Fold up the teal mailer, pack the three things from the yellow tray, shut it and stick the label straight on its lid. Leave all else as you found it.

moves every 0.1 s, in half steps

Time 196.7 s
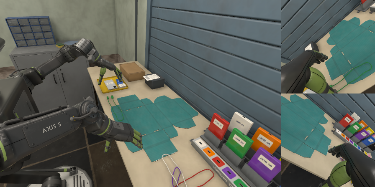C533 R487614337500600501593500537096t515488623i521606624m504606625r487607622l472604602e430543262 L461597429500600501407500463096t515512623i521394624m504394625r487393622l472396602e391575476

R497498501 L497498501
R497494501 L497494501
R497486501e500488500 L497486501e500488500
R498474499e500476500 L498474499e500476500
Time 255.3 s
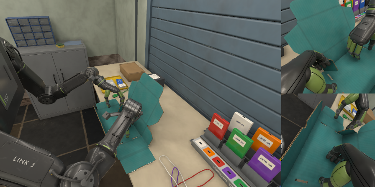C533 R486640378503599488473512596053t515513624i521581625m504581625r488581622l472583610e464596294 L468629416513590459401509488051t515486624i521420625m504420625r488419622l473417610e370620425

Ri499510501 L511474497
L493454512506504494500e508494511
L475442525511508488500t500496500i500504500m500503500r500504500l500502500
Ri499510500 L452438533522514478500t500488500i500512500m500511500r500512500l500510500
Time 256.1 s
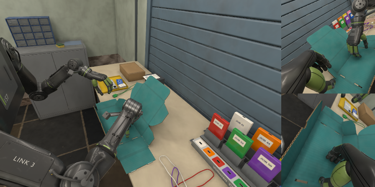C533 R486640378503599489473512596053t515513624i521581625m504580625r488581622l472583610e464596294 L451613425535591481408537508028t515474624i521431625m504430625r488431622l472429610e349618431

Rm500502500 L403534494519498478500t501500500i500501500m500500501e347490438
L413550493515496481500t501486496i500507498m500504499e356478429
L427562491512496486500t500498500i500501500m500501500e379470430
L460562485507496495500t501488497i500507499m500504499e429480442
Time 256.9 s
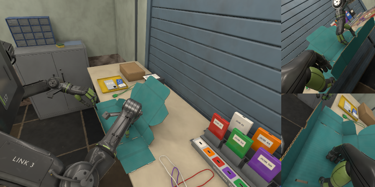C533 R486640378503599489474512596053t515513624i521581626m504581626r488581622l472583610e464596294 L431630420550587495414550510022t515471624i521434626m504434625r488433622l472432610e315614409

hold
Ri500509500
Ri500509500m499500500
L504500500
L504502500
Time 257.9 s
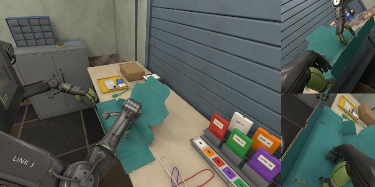C533 R486640379503599488474512596052t515513624i521580625m504581625r488581622l472583610e464596294 L433631419550587495414550510023t515472624i521434625m504434625r488433622l472432610e317615409

Rm500499500 L549502477500506504500
L554494498501510507500
Ri501508500 L557488509502514513500
L557488509502516517500
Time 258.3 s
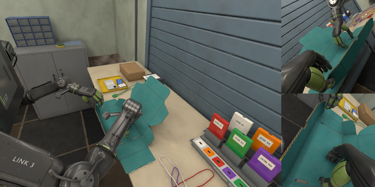C533 R486640378503599489474512596052t515513624i521581625m504580625r488581622l472583610e464596294 L443630416544589492412545517024t514473624i521434625m504434625r488433622l472432610e331621413

L557486500504516518500e596512546
L557488488504516518500
Rm499501500 L554490473505516516500t501498500
L547494464506516517500
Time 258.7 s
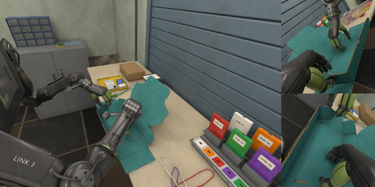C533 R486640379503599488474512596052t515513624i521580625m504579625r488581622l472583610e464596294 L455628414531595490410532529025t515474625i521434625m504434625r488433622l472432610e352622422

Ri500508501 L538498457506514517500t501497499
Rm500502500 L527500451506514517500t501496499
L516504447507516516500
Ri499508501 L507508447506516515500
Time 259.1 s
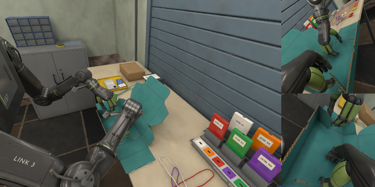C533 R486640379503599489474512596052t515513624i521580625m504580625r488581622l472583610e464596294 L460628403517598493411518541023t515472624i521434625m504434625r488433622l472432610e366621423

L499510452504514514500
L494508462505510512500
Rm500500501 L490508474505508507500
L493504487t500499500
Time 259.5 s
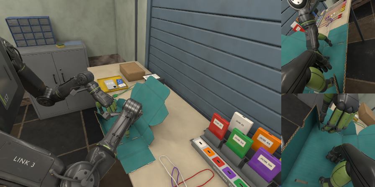C533 R486640379503599489474512596053t515513624i521580625m504581625r488581622l472583610e464596294 L459630395508600496413509549022t515471624i521434625m504434625r488433622l472432610e371621422

L503492511497496496500
Rm501499500 L510480531493490492500e493502501
L507468545492488489500t500501500e490500506
L500460550493488487500
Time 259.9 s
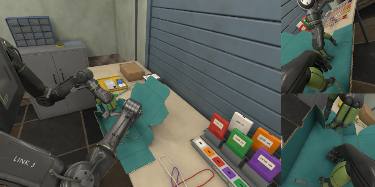C533 R486640379503599489474512596052t515513624i521580625m504580625r488581622l472583610e464596294 L460626400513599493411515544022t515471624i521434625m504434625r488433622l472432610e369621423

L487456552496488486500
L475456550494488485500t500506500i500494500m500494500r500495500l500494499
L457466545490488474500t500518500i500482500m500483500r500484500l500482500
L442478539487486461500t500519500i500482500m500483500l500482500
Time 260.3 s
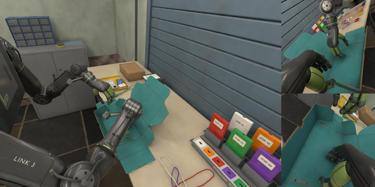C533 R486640379503599489473512596052t515513624i521580625m505580625r488581622l472583610e464596294 L455618411528595489411530534037t515479624i521427626m504427626r488426622l472423610e359621426

Rm499500500 L428488531484484450500m500488500r500487500e341504441
L424494526483484445500r500494500e330488423
L435498521486486451500e360474436
L455502519490488465500i500499500
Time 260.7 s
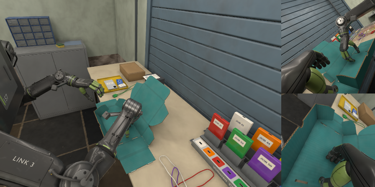C533 R486640378503599489474512596052t515513624i520580625m504580625r488581622l472583610e464596294 L441615416563576484426564520062t515492624i521415626m504415625r488414622l472412609e326619413

L480504512
L495504504497498496500
hold
L502502501500500500500
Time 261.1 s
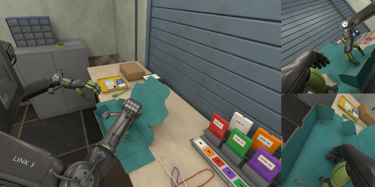C533 R486640379503599489474512596052t515513624i521580625m504580625r488581622l472583610e464596294 L438615418569571484431571516062t515492624i521415626m504415625r488414622l472412609e320616411

L503500499
L502502501
L494516510498498495500
R500526491 L482536524497494489500
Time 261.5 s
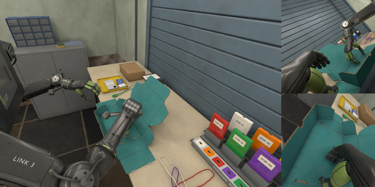C533 R486640379503599489474512596052t515513624i521580625m504580625r488581622l472583610e464596294 L437617419571568485433573515062t515492624i521415626m504415625r488414622l472412609e318616410

L468558537497490485500e474492451
L464574544497488480500e494506424
Ri501509500 L477576537498490483500e510510446
L493570528499494490500e516510488
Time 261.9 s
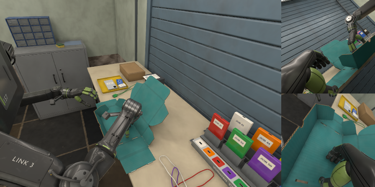C533 R486640378503599489474512596053t515513624i521581625m504580625r488581622l472583610e464596294 L431632427581558489442581508062t515492624i521415626m504415625r488414622l472412609e316616399

R501526494i501508501 L511560522e523512508
L523548520e533516511
L536526522e537516520
L541506521e532514529
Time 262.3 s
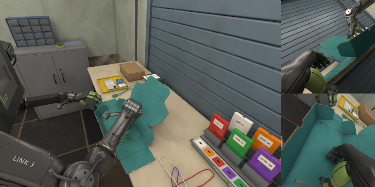C533 R486640379503599489474512596052t515513624i521580626m504580625r488581622l472583610e464596294 L437640432581557489443582508062t515492624i521415626m504415625r488414622l472412609e323619401

L536484518
L524466511
L515444502503500504500
L513430493502500505500
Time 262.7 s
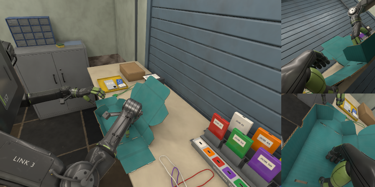C533 R486640379503599489474512596052t515513624i521580626m504580625r488581622l472583610e464596294 L441631434580559489441581509063t515493624i521414626m504415625r488414622l472412609e324619408

L515426481501500507500
Ri499509500 L520428472501500507500e476466576
L522436464500500504500t500498501e486462584
L524444456501500503500e503480552
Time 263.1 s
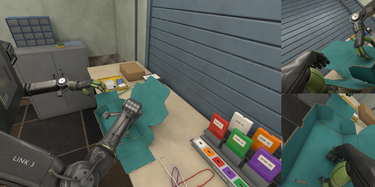C533 R486640379503599489474512596052t515513624i521580625m504580625r488581622l472583610e464596294 L445618427577563490438578509064t514494625i521415626m504415625r488414622l472412609e319612424

L528452449500502504500e527520488
L534458443500500504500t501497500
L534470443499498506500t501497500
Rm501501501 L529482448t502496500
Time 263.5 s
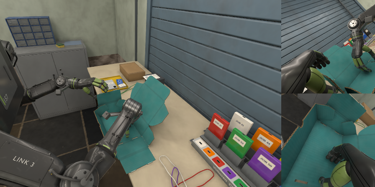C533 R486640379503599489474512596052t515513624i521580625m504580625r488581622l472583610e464596294 L451610415575566490435575509063t514493625i521414626m504415625r488414622l472412609e328619415

L522490460500500504500
L516494472
L510498487t502498499
Ri499509501 L505500496
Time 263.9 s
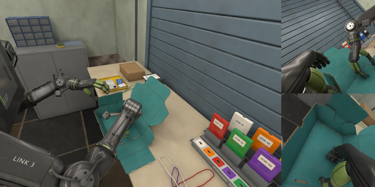C533 R486640379503599489474512596052t515513624i521580625m504580625r488581622l472583610e464596294 L453609410574567490434574509061t515491624i521414626m504415625r488414622l472412609e334622407

hold
Rm501501500 Lt502499500
Lt502500500
hold
Rm499501500 L503502499
Rm499500500 L501504498t501500501
hold
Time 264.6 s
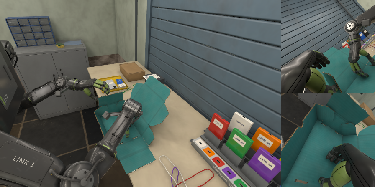C533 R486640379503599489474512596052t515513624i521580625m504581625r488581622l472583610e464596294 L453609410574567490434574509061t515490624i521414626m504415625r488414622l472412609e334622407

Lt501501501
hold
hold
Rm500499500 L498504512t501501500
L490506526501500498500
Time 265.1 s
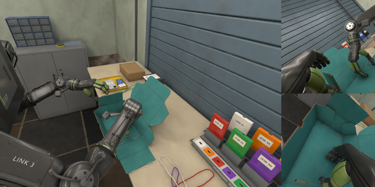C533 R486640379503599489474512596052t515513624i521580625m504581625r488581622l472583610e464596294 L453609411573567490434574509061t515491625i521414626m504415625r488414622l472412609e333622408

L479506541499500497500t501502500
L472504551497500496500
L469494556500500496500t501501499e453462561
L471482552501500498500t501502500i500505500m500505500r500505500l500504500e465466551
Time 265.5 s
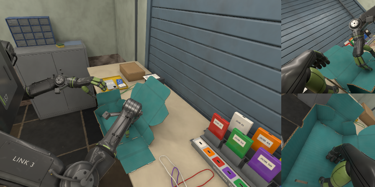C533 R486640379503599489474512596052t515513624i521580625m504580625r488581622l472583610e464596294 L447609421575565490436576509063t516493625i521414626m504415625r488414622l472412609e323615421

L491472536501500514500t500502500e508492532
Ri500510500 L514466519503500531500t499499500i500499500m500500499l500503500e560514529
L536468506507500545500t500486500i500503500m500501500e603516553
L547474494508500552500t501471497i500511499m500505499
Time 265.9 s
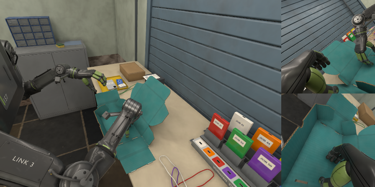C533 R486640379503599489474512596052t515513624i521580625m504580625r488581622l472583610e464596294 L447604426561579491422561512058t515491625i521417626m504418625r488419622l472416610e334616430

R502518492i501509501m500501500 L550488480507498557500t503458490i499521497m500511498e650484579
R504506493492498498500 L547506460508498559500t499506500i500498500m500499500e655474559
R507486495492496498500 L547522444509498558500m500496501
R510462499494496499500 L544530433507498557500
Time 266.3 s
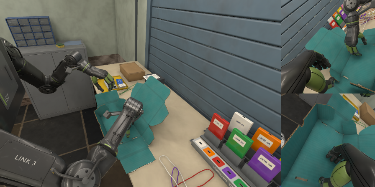C533 R487639378504599486472514595056t515513624i522587626m504581625r488581622l472583610e465595295 L457605418522598497403522513040t515478624i521424625m504421625r488419622l472417610e367612441

R511438492499504502500i499498499 L539536430506500551500i500496500
R515428477503516506500i499493499 L535540433507500545500
R523428455507532513500i500493499 L533556445505500532500
R528426442508544518500 L531574460503500515500
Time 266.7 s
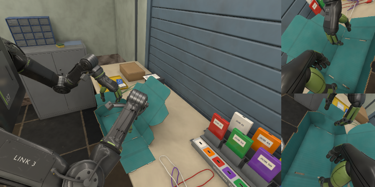C533 R491625373497599488483511598054t515513624i521582625m504581625r488581622l472583610e468591291 L464615405488599502402488513051t514486624i521420625m504420625r488419622l472417610e390608435

R536436435512552520500i500498500 L529588473
R543450435513556521500 L526592478
R557474438516558520500 L520582484
R572498441519558520500 L512562491
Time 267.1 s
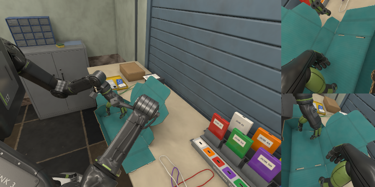C533 R501615360479598504523501597053t515513624i521581625m504581625r488581622l472583610e465590276 L470634399486599503402485513052t514487624i521420625m504420625r488419622l472417610e388612429

R580514444520558518500 L505542496
R580520446520558518500 L500530500
R571534464517548514500 L497522501
R557552488511532509500 L492526502
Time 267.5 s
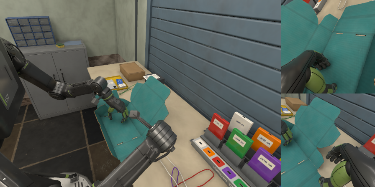C533 R518619349473592529560493579053t515513624i521581625m504581625r488581622l472583610e461592269 L472640399488599502402488513049t514487624i520423624m504421625r488419622l472417610e386613428

R540556511505518503500 L491526504i501496501m500498501
R523548520 L491526504501502507500i501495501m500497501
R511532517 Li501494502m500496501
Li501493502
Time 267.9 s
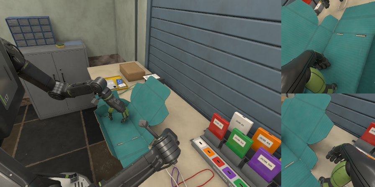C533 R524630352474591533567492574053t515513624i521581625m504581625r488581622l472583610e461595275 L473640399490599501401490514048t514487624i521424624m504423624r488419622l472417610e386614428

R499500502 Li501491502m499494502
hold
Li501489501
Li501489501m499495501
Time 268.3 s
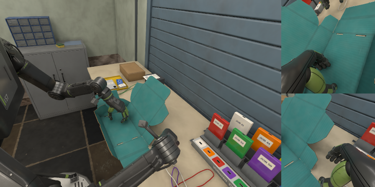C533 R524630352474591533567492574053t515513624i521581625m504581625r488581622l472583610e460596275 L472640399490599502401490514049t514487624i521424625m504421625r488419622l472417610e386614428

Li501488501m499494501
Re496510511 Li502487501
R501498503e491522525 Li502487501
Re487528532 Li502486501
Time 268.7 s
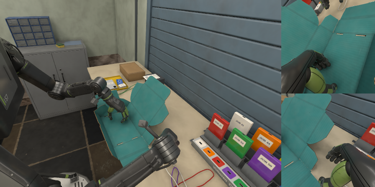C533 R524630352474591533567492574053t515513624i521581625m504581625r488581622l472583610e459598277 L472640399490600502401490514050t514487624i521423625m504420625r488419622l472417610e386614428

Re487528536
Re487524536 Li502485501
Li502485500
Li502484500
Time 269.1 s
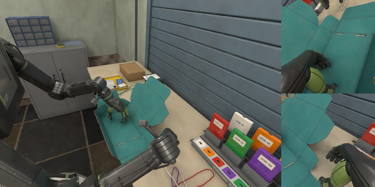C533 R524630352474591533567492574053t515513624i521581625m504581625r488581622l472583610e457603284 L472640399490600501401490514051t514487624i521422625m504419625r488419622l472417610e386614428

Lm500496502
Li501483500
hold
Li501482500m500497502
R496508507 L493526501
R489520515 L493524501i501481500
R482534524
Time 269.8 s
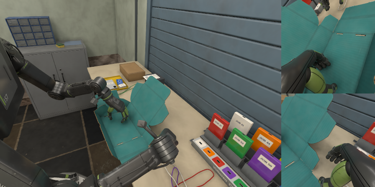C533 R523632353474591533567492574053t515513624i521581625m504581625r488581622l472583610e456603284 L472640399490599502401490514052t514487624i521421625m504418625r488419622l472417610e386614428

R475538528 Li501482499
R467526523 Lm500498501
R463504514
R460486503
